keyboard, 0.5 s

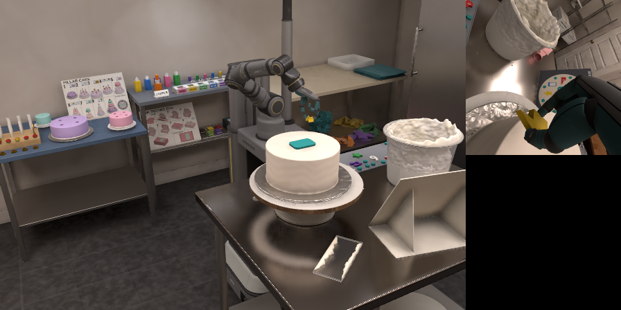R 263 577 1562, -4 98 -18, 97 0 -23, 11, tips 13 23 104, 12 56 105, 5 38 53. Base. Camera 895, -2 42 91, 100 4 0

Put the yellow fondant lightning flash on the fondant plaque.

> a61 f29 s43 q7 x11
